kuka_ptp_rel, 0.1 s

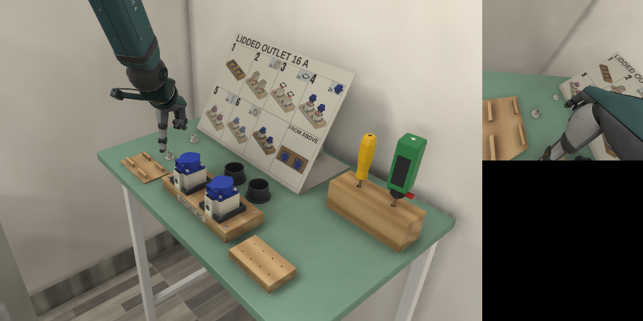R joints 45 69 85 -12 0, 519 -433 95, 0 0 -100, 71 -71 0, 71, tips 15 -12 123, 15 104 124, 6 43 76. Torso joints 838. Base. Camera -371 -174 608, 75 -38 -54, -44 -90 1

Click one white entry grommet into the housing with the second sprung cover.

PTP_REL {A1 -0.15, A2 0.31, A3 -0.54, A4 0.33, A5 0.06}
SET_base({forward 9.1, left 0.0, turn_left -0.04})
